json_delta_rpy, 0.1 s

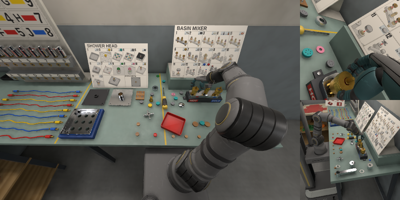R 477 -132 892, -1 0 -100, 91 41 -1, 31, tips 11 17 104, 21 61 105, 5 60 105. Base. Head 0 50. Camera 16 158 1331, 64 0 -77, 0 -100 0

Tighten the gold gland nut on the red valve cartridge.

{"arm": {"position": {"x": -0.4, "y": 0.1, "z": -0.7}, "rotation": {"roll": 0.0, "pitch": -0.3, "yaw": -9.8}, "grip": 0.20}}
